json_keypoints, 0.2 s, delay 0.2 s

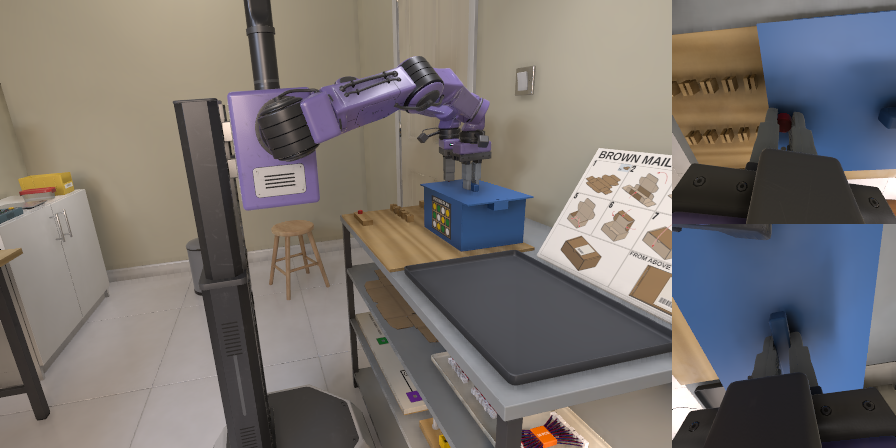R 603 20 163, 1 0 -100, 100 -2 1, 15. L 607 161 164, 1 0 -100, -28 -96 0, 16. Base. Camera -6 -997 407, 18 94 -29, 97 -21 -7
{"right": {"points": [601.7, 20.4, 283.1, 584.9, 20.8, 163.0, 620.4, 19.9, 163.2]}, "left": {"points": [606.1, 161.1, 284.4, 601.8, 144.3, 164.3, 611.8, 178.4, 164.4]}, "base": [0.0, 0.0, 0.000]}

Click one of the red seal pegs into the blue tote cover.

{"right": {"points": [603.5, 20.6, 282.5, 593.5, 20.8, 162.5, 613.5, 20.3, 162.5]}, "left": {"points": [607.4, 161.5, 274.2, 604.2, 151.9, 154.2, 609.9, 171.1, 154.2]}}
